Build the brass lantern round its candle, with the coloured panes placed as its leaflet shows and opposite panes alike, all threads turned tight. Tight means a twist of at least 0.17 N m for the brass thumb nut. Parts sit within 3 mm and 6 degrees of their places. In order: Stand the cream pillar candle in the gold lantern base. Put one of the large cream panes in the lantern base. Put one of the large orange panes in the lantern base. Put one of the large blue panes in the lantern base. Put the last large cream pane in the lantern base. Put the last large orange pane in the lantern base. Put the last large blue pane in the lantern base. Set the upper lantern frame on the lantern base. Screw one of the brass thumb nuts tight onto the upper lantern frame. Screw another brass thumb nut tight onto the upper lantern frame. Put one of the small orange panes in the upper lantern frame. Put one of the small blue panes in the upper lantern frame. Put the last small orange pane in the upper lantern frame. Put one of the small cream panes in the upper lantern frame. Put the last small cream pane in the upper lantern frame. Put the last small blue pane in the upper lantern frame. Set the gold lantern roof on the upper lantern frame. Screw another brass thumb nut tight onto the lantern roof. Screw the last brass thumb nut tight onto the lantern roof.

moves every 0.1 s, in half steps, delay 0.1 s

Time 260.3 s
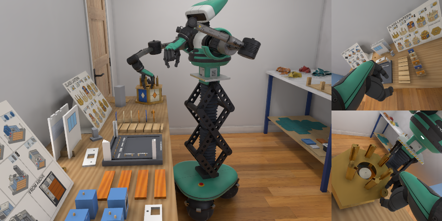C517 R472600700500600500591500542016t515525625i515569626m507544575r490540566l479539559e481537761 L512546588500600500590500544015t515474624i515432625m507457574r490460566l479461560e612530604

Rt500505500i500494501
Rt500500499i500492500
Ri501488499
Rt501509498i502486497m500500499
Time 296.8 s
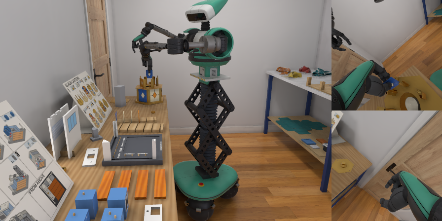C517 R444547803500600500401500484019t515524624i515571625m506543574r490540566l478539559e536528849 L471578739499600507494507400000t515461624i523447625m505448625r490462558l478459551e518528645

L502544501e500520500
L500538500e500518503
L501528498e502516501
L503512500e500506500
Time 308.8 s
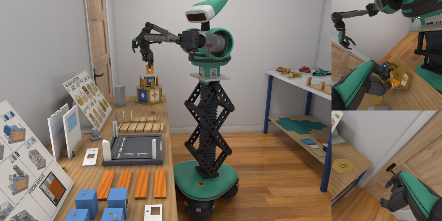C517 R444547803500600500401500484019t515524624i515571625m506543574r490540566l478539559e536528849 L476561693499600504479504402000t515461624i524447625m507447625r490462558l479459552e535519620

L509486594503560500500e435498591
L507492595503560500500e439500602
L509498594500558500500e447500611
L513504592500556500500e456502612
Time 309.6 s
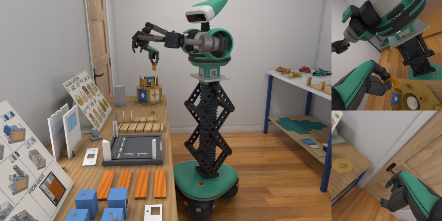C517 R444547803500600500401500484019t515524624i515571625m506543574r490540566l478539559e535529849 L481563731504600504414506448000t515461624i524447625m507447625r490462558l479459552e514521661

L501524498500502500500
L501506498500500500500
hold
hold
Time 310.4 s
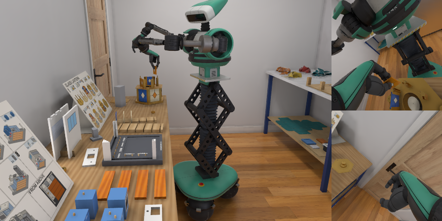C517 R444547803500600500401500484019t515524624i515571625m506543574r490540566l478539559e535529849 L482569732504600504413506451000t515461624i524447625m507447625r490462558l479459552e513524662

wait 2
L501502498
L501508498501500498500
L502510497
L502510497503500500500
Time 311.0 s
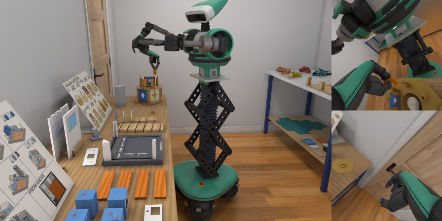C517 R444547803500600500401500484019t515524624i515571625m506543574r490540566l478539559e535529849 L482570732505600505413506451000t515461624i524447625m507447625r490462558l479459552e513525662

L502510497
L504510498
L503510500e501498498
L501508498
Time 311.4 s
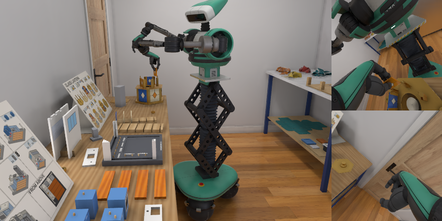C517 R444547803500600500401500484019t515524624i515571625m506543574r490540566l478539559e535529849 L482573731505600506413507451000t515461624i524447625m507447625r490462558l479459552e513526660

L500508500
L501512498
L500510500
L500510500
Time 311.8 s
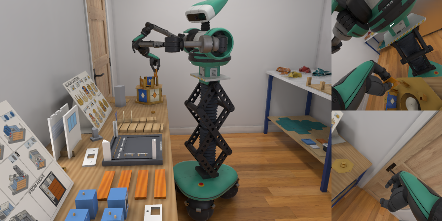C517 R444547803500600500401500484019t515524624i515571625m506543574r490540566l478539559e536528849 L482575731504600506413507451000t515461624i524447625m507447625r490462558l479459552e513527660

L500510500
L501508498
L501504498
L500502500
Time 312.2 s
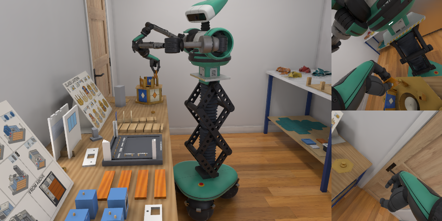C517 R444547803500600500401500484019t515524624i515571625m506543574r490540566l478539559e536528849 L482577731505600506413507451000t515461624i524447625m507447625r490462558l479459552e513528660

hold
hold
L500514500
L501532498
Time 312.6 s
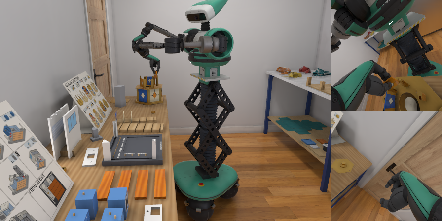C517 R444547803500600500401500484019t515524624i515571625m506543574r490540566l478539559e536528849 L482578731504600506413507451000t515461624i524447625m507447625r490462558l479459552e513528660

L501544498
L500546500
L500538500
L501526498e502524501
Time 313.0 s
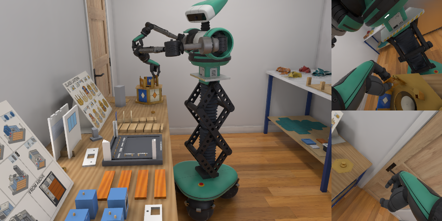C517 R444547803500600500401500484019t515524624i515571625m506543574r490540566l478539559e536528849 L482587731505600506413507451000t515461624i524447625m507447625r490462558l479459552e514533661

L501514498
hold
hold
hold
Lt501490496i499505498m499505497
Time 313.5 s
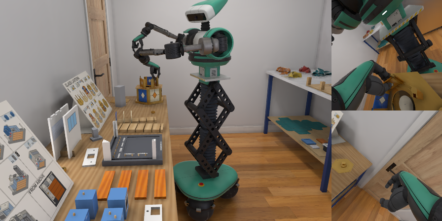C517 R444547803500600500401500484019t515524624i515571625m506543574r490540566l478539559e536528849 L482590731504600506413507451000t515461624i524447625m507447625r490462558l479459552e514536661

Lt501500500i500501500m500501500
Lt500501500i500499500m500499500
Lt500501500i500498500m500498500
Lt500501500i500498500m500498500
Lt500502500i500497500m500497500
Lt500507500i500492500m500492500r500499503l500501502
Lt500506500r500500503
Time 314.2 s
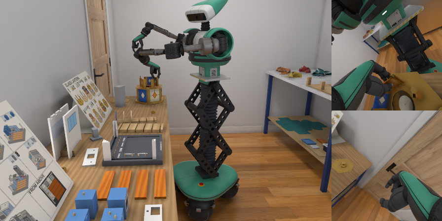C517 R444547803500600500401500484019t515524624i515571625m506543574r490540566l478539559e536528849 L482590731504600506413507451005t515464624i524444626m507444626r490462558l479459552e514536661

Lt500504500i499495500r500498505l500501505
Lr500499504
Ll501501503
Lr500500502l500500502
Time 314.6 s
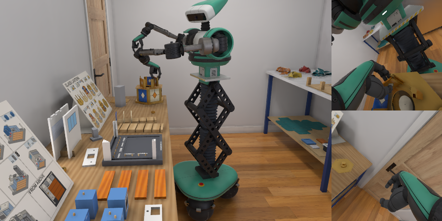C517 R444547803500600500401500484019t515524624i515571625m506543574r490540566l478539559e536528849 L482590731504600506413507451017t515469624i524437626m507437626r490461563l478461557e514536661

Lr500499501
Lr500499501l500500502
Lr500499501
L500490500
L500472500
L500454500
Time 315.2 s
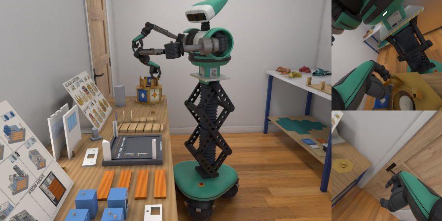C517 R444547803500600500401500484019t515524624i515571625m506543574r490540566l478539559e536528849 L482588731504600506413507451017t515469624i523437626m507437626r490460566l478461560e514536661

L500444500
L498430493501494498500e500466487
L494412478500486500500e506456469
L490422453500472500500e515464439
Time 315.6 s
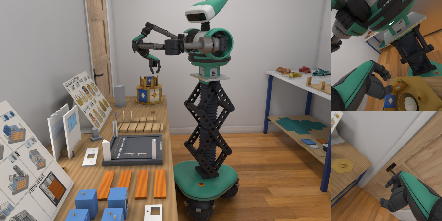C517 R444547803500600500401500484019t515524624i515571625m506543574r490540566l478539559e536528849 L482575730504600506415507448017t515469624i523437626m507437626r490460566l478461560e514530659

L485456424498452499500
L482490404498440499500
L479502397499438502500
L479508397497438500500e561498398
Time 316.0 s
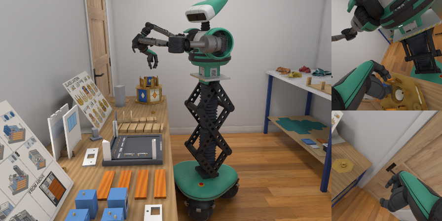C517 R444547803500600500401500484019t515524624i515571625m506543574r490540566l478539559e536528849 L478566714502600506438506421017t515469624i523437626m507437626r490460566l478461560e519526642

L479514402498438499500e564496411
L479518404498438499500
L479520402497438500500
L480522400497438500500
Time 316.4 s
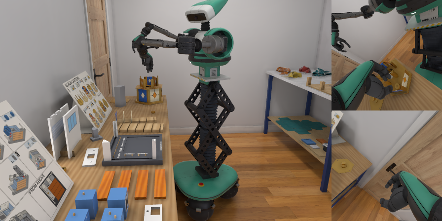C517 R444547803500600500401500484019t515524624i515571625m506543574r490540566l478539559e536528849 L473569692499600505481505402017t515469624i523437626m507437626r490460566l478461560e532526622

L479520402498438499500e567500447
L479520402498438499500e562492457
L479522402497438500500
L476520402497436500500
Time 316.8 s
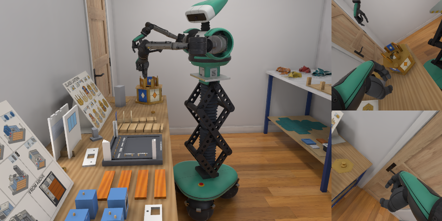C517 R444547803500600500401500484019t515524624i515571625m506543574r490540566l478539559e536528849 L468574670498600503528504404017t515469624i523437626m507437626r490460566l478461560e546526610

L479522402498436499500
L477520400498438499500
L477520400498438499500
L477522400498438499500e531494488
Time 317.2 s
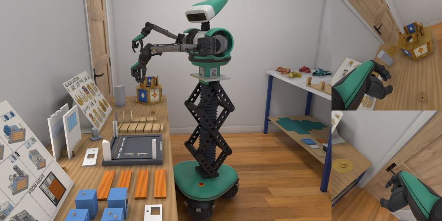C517 R444547803500600500401500484019t515524624i515571625m506543574r490540566l478539559e536528849 L463579648498600502569503428017t515469624i523437626m507437626r490460566l478461560e557526604

L476522402498438499500e523490492
L476520402497438498500e516492495
Re500500500 L477520400497436498500e507494498
L477530400498436499500
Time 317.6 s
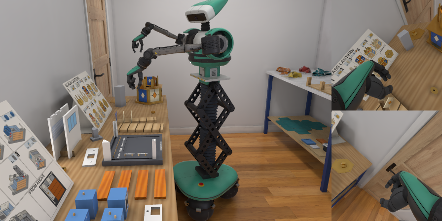C517 R444547803500600500401500484019t515524624i515571625m506543574r490540566l478539559e536528849 L458584627499600501594501467017t515469624i523437626m507437626r490460566l478461560e562525603

L476538402497438500500
L481562418497448498500
L486578445498466499500
L493578472497482500500e480522507
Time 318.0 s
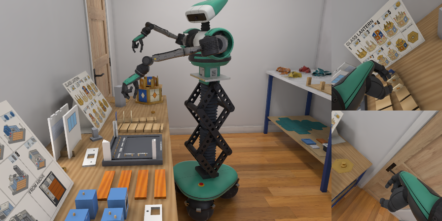C517 R444547803500600500401500484019t515524624i515571625m506543574r490540566l478539559e536528849 L453594607500600501600500508017t515469624i523437626m507437626r490460566l478461560e560526603

L497562490e485514506
L500538500
L500516503500500500500
hold
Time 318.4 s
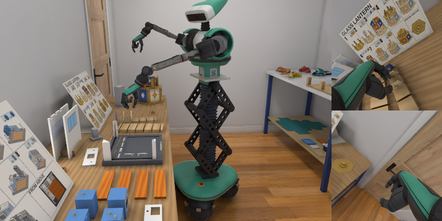C517 R444547803500600500401500484019t515524624i515571625m506543574r490540566l478539559e536528849 L453606605500600500599500513017t515469624i523437626m507437626r490460566l478461560e557530604

hold
hold
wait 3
L500510500
L502522501
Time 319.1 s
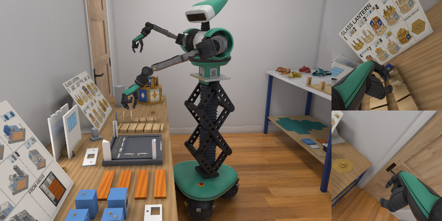C517 R444547803500600500401500484019t515524624i515571625m506543574r490540566l478539559e536528849 L452606605500600500599500513017t515469624i523437626m507437626r490460566l478461560e557530605

L503532500
L500534500
L500532500
L502526501
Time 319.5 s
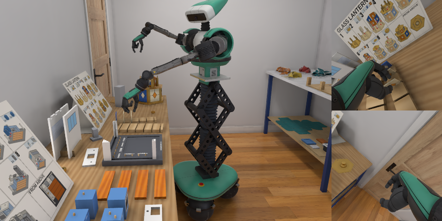C517 R444547803500600500401500484019t515524624i515571625m506543574r490540566l478539559e536528849 L453612605500600500599500513017t515469624i523437626m507437626r490460566l478461560e556533605

L502514501
hold
L500500500
hold
Lt500497500i500503500m499504500
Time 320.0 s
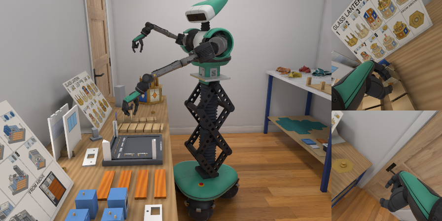C517 R444547803500600500401500484019t515524624i515571625m506543574r490540566l478539559e536528849 L453615605500600500599500513017t515469624i523437626m507437626r490460566l478461560e555534606

Lt500495500i500505500m499506499
Li500505500m500506499
Lt500496500i500506500m500506500
Lt500496500i500506500m500505500
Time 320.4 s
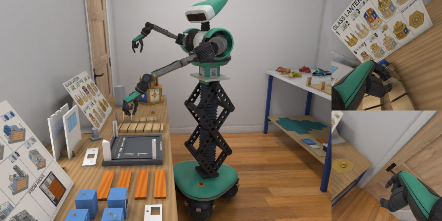C517 R444547803500600500401500484019t515524624i515571625m506543574r490540566l478539559e536528849 L453615605500600500599500513008t515465624i523442626m506443625r490460566l478461560e555534606

Lt500496500i500506500m500505500
Lt500496500i500505500m500505500
Lt501496499i499503499m500502499
Lt501488495i498506497m499505497r500500498l501499498
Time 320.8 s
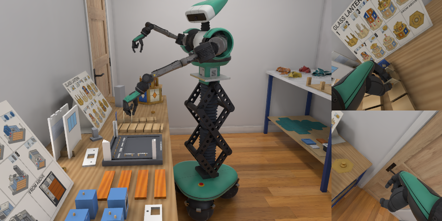C517 R444547803500600500401500484019t515524624i515571625m506543574r490540566l478539559e536528849 L453615605500600500599500513001t515463625i524447626m506447626r490460566l478461560e555534606

Lt502480491i498509495m499508494r500500497
L500498500t503479491l501500497
L501482498t503478492i498510496m500509496r500500497l500500497
L500462500r500500497
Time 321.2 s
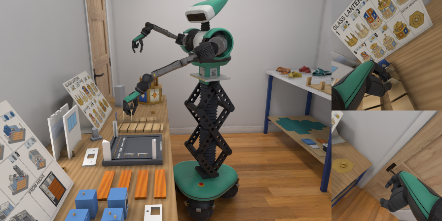C517 R444547803500600500401500484019t515524624i515571625m506543574r490540566l478539559e536528849 L453615605500600500599500513000t515461624i524447626m506447625r490460563l479461557e555534606

L502444501t502480493i497511496m499510496r500500497l500500498
L500432500r500500497l501499498e515468494
L500436500500502500500
L500450500t502480492r500499497l500499498
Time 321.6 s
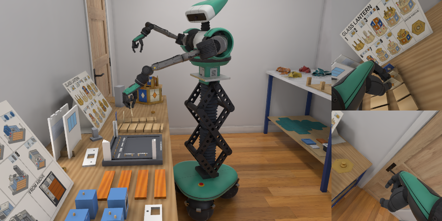C517 R444547803500600500401500484019t515524624i515571625m506543574r490540566l478539559e536528849 L453602605500600500599500513000t515461624i524448626m506447626r490460560l479460554e558530604

L500474500
hold
L500498500r500499499l500499498
hold
Lr500502501
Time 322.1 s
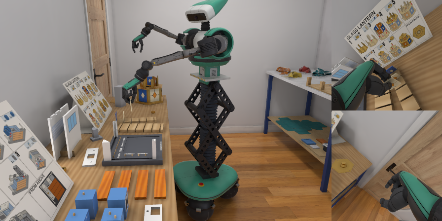C517 R444547803500600500401500484019t515524624i515571625m506543574r490540566l478539559e536528849 L453598605500600500599500512000t515461624i524448626m506447626r490459557l478459552e559528604

hold
hold
Lr500502501
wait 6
L499480502
